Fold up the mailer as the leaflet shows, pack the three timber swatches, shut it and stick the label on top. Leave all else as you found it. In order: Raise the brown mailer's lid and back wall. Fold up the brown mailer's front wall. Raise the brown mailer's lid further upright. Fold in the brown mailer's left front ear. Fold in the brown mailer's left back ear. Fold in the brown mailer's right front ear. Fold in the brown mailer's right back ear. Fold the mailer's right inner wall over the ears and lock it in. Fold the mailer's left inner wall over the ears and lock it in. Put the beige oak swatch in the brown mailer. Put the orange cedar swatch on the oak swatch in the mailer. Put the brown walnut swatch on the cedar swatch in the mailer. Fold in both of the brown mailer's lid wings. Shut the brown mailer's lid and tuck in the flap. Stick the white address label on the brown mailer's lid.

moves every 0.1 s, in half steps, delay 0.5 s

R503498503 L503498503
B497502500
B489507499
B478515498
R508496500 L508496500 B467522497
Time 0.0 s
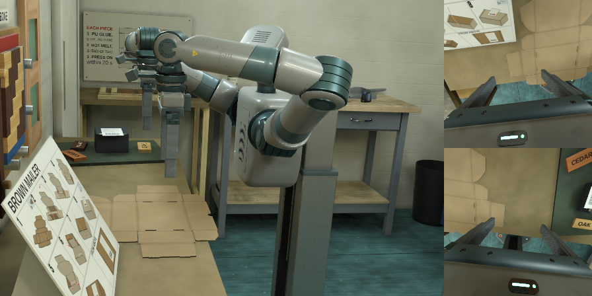C514 R445592670500600500483500599128e429541752 L475589544500600500483500598128e559534539

B458529496
B452533496
B448536495
B446537495
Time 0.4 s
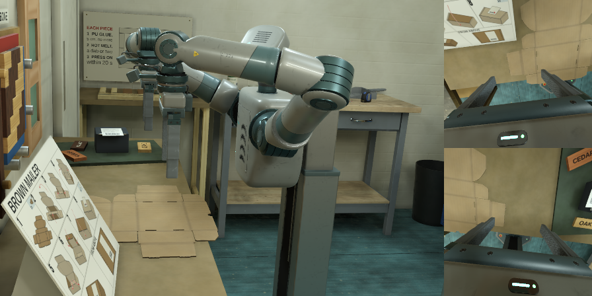C514 R449593669501600500483500599128e434540751 L478589543501600500483500599128e564534536

B446536495
B449534496
B455531496
B463526496
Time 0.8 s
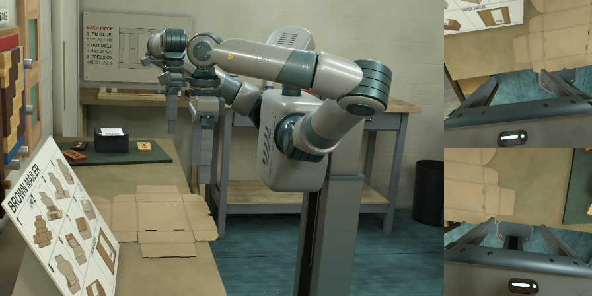C514 R468592661500600500484500599128e450540745 L496588535500600500484500599128e577534530

B472519497
B482512499
hold
hold
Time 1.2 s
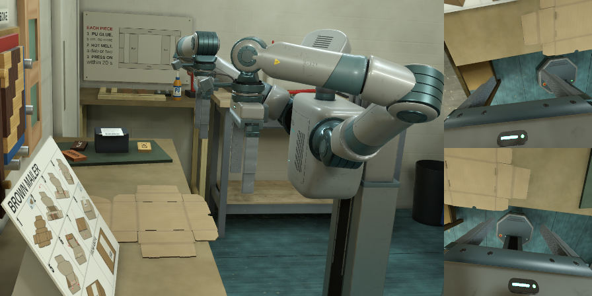C514 R492592652500600500485500599128e475541735 L519588524500600500485500599128e599534518

hold
hold
hold
hold
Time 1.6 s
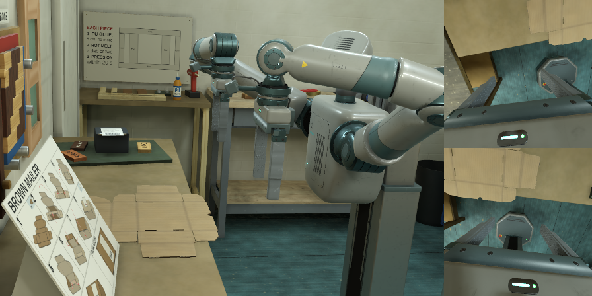C514 R503592647500600500486500599128e489541730 L529589519500600500486500599128e611534512

hold
hold
hold
hold
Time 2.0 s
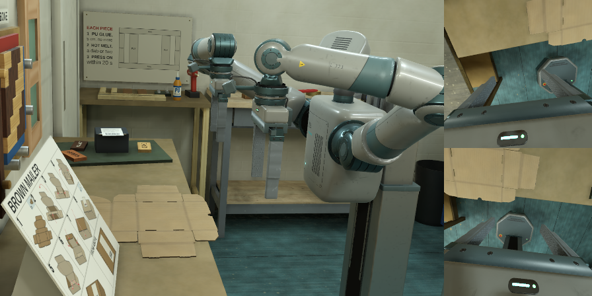C514 R502593647500600500486500599128e489541730 L528589520500600500486500599128e612534512

L503498500501500501500
L503500497503500503500
L500504494504498504500
L498506493504496507500e507516493
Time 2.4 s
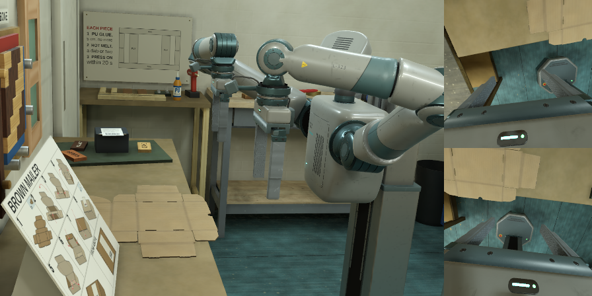C514 R503592647500600500486500599128e489541729 L528589520500600500486500599128e612534511

L498508490506496508500
R503498503 L495510487509496511500e514526488
L494514483510496513500e515534484
L490516482513494515500e517540483
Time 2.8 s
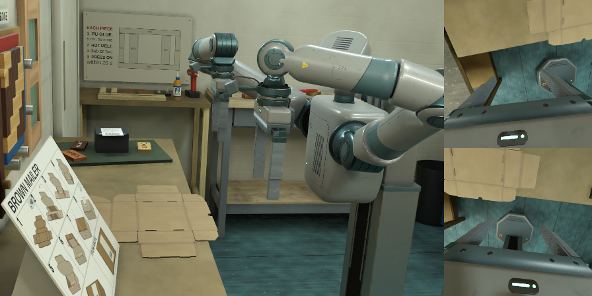C514 R503592647500600500486500599128e489541729 L528589519499600501486499599128e612535511

L488520480516494515500e517548480
L485522481517494517500e515556478
L481526479517494519500e514562477
L475530479519494521500e514568477
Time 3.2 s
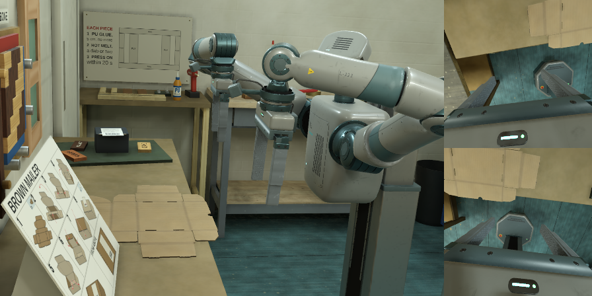C514 R503592647500600500486500599128e489541729 L528590517495600505484494599128e614538509

L468532481519496524500e508572477
L463536484520496522500
L456538488522496524500
L447538491522496524500
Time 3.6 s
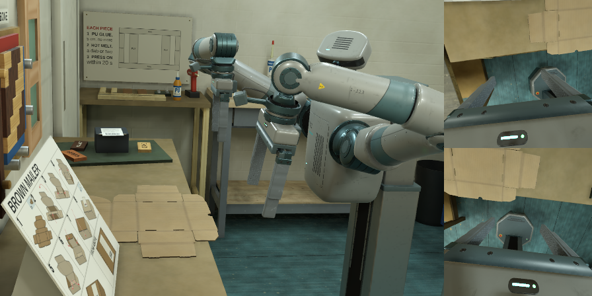C514 R503592647500600500486500599128e489540729 L525594514486598514482484597128e618546506

L439540497522498526500e481590479
L429538502522500526500e471594481
L420538512522502526500e459596483
L410536519522502526500e446594484
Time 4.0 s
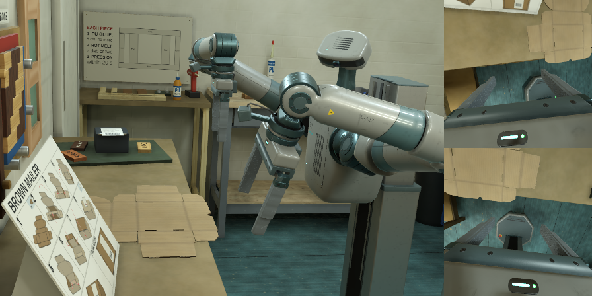C514 R503592647500600500486500599128e489541729 L520600510473593524482470594128e620557503

L402534528522504526500e439596489
Re499500499 L393528536519504526500e429588493
L384520546519506526500e418578496
L375512558516508527500e407570502
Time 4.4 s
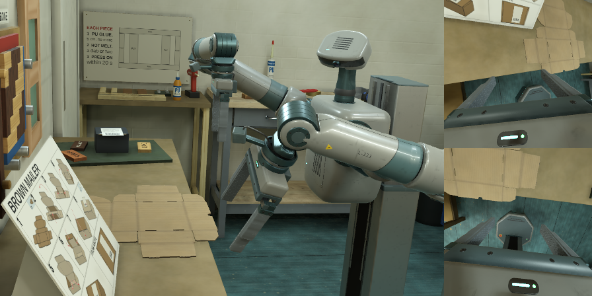C514 R503592647500600500486500599128e489540729 L510607509460585536486456589128e618571499

L364502572515510528500e391564507
L360494582510512527500e386552512
L361486591509512525500e383542518
L362476601506514525500e376524523
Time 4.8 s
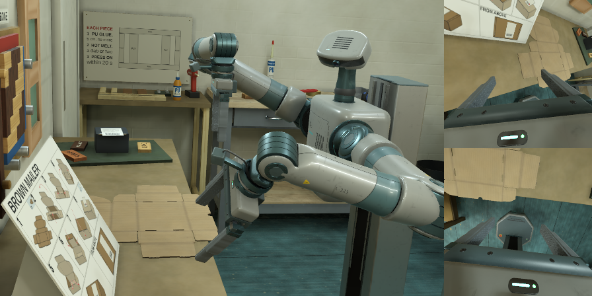C514 R503592647500600500486500599128e489540729 L494612513450573547495444583128e609586497

L367470610502516524500e373514528
L371466623496522524500e369500535
L377466634491526524500e365490543
L387470644484532523500e360478551
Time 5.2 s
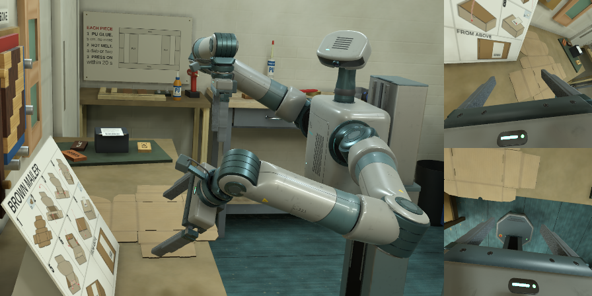C514 R503592647500600500486500599128e489540729 L472614524444561556509438578128e593597498

L400478651474538522500e364466558
L414492653465546519500e363456568
L433506646458552518500e369446574
L451518633452556515500e377442579
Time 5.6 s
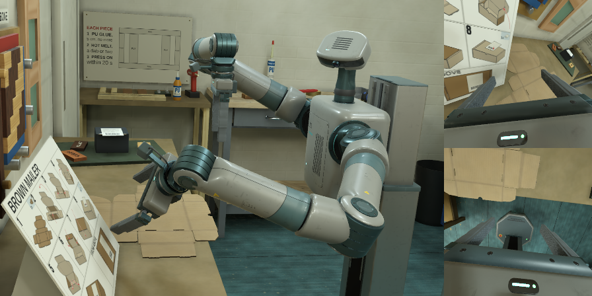C514 R503592647500600500486500599128e489540729 L450609542443553562525439575128e573600502

Re499504499 L466528614448558514500e386438585
L477532597446560510500e397432587
L485534577444560507500e403432593
L491528558445558503500e412430595
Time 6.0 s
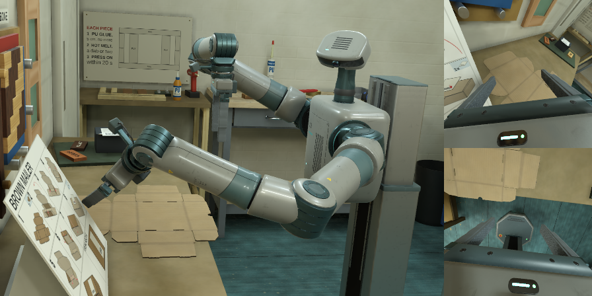C514 R503592647500600500486500599128e489540729 L433607566451556567548454574128e550595511

L498522540445556503500e423430592
L502510521448554500500e433424593
L509502503448550497500e445426589
L510492484450542494500e455428584
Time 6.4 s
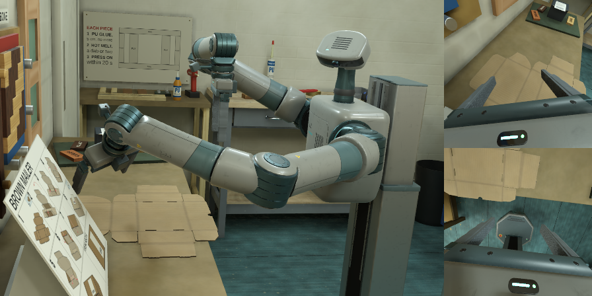C514 R503592647500600500486500599128e489540729 L427612585468572562574478563128e532585524

L513482469455534493500e465434574
L517476456459528491500e475440564
L520470447463520490500e483446556
L520468442467514491500e488454544
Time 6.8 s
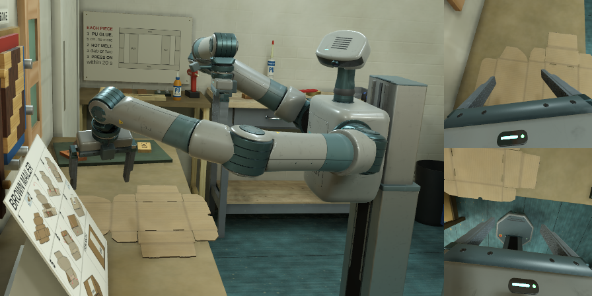C514 R503592647500600500486500599128e489540729 L426616591485588546592495540128e520573538

L520466442473508491500e492460537
L520468444476506491500e495470531
L520470450480502492500e495474526
L519472457484502493500e496478521
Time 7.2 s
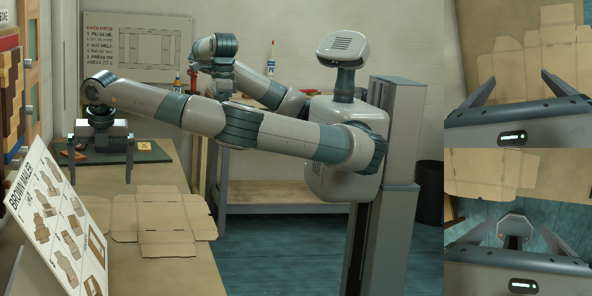C514 R503592647500600500486500599128e489540729 L429613584497598522598499520128e514560551

L516476466486500495500
L514480474490500496500
L510486484
L505494491496500499500
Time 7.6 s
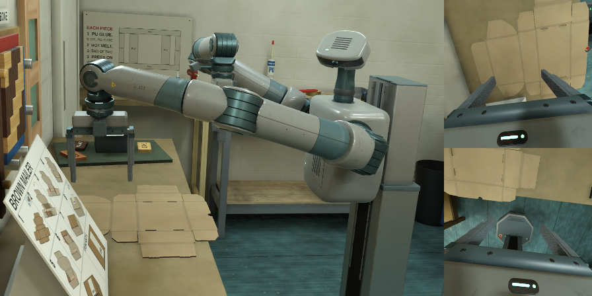C514 R503592647500600500486500599128e489540729 L431609576502600509599497517128e513554555

L504496496
hold
hold
hold
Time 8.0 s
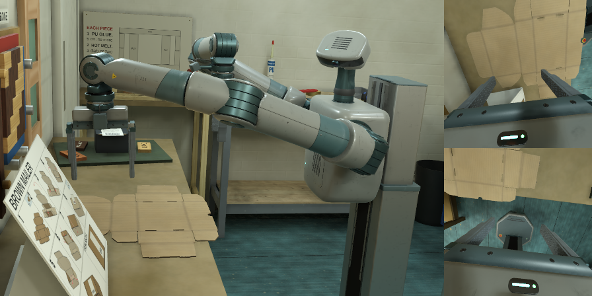C514 R503592647500600500486500599128e489540729 L433605570505600502598495517128e514550557

hold
L503498503
L506496503
L507496504
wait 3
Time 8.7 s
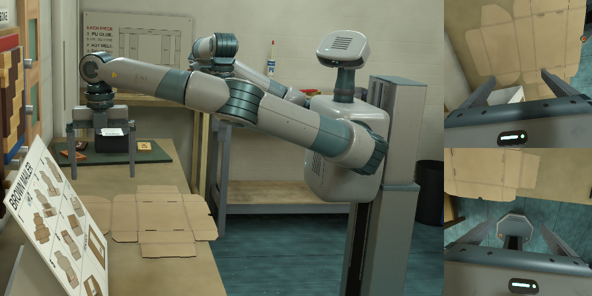C514 R503592647500600500486500599128e489540729 L433605569505600501598495517128e514550557

R507500501498516490500 L500500503
R514502500497534477476 L499502501500500500496
R521506498496558463500 L496506502
R525506497496574452500 L493508502
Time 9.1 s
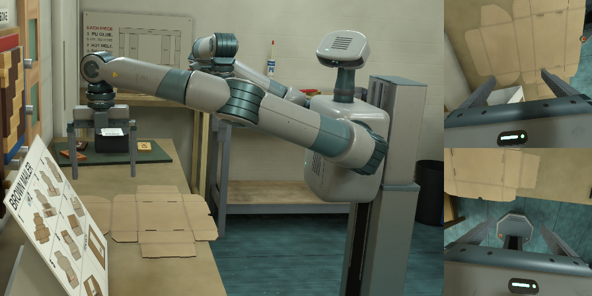C514 R503592647500600500486500599128e489540729 L434605569505600501598495517128e514550556

R527502492497584445500 L492510500
R528496485499586441500e488542541 L492510500
R524488478500586439500e490540543 L493510502
R519486471503586439500e492538543 L493510502
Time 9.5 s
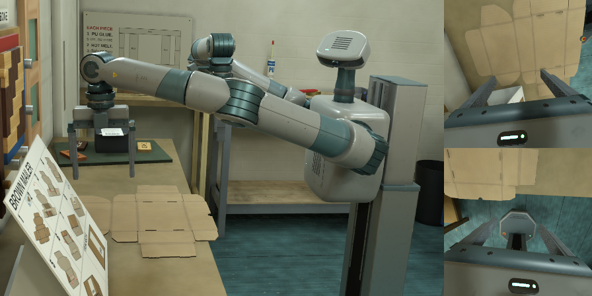C514 R504593647507600499497502600105e489541730 L434605569505600501598495517124e514550556

R512482467504586438500e493542545 L493510499
R506480462506584436500e494542547 L492512500
R498476459504584435500e495542548 L493512499
R489474454506582433500e497542547 L494512500
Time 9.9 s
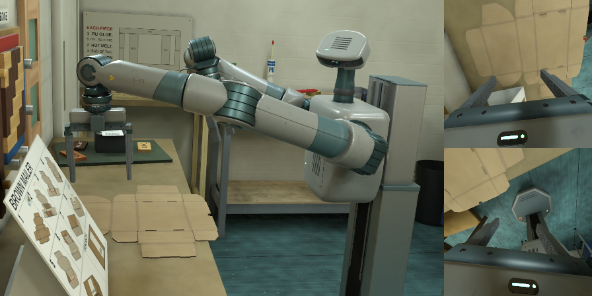C514 R508593645534593488542497591104e487547735 L432607569505600501598494517124e513552558

R483476451506582433500e498542545 L494512500
R475476448507580432500e500540544 L494510500
R469478448508578430500e502536547 L494510500
R461480449507578429500e504532542 L494510500
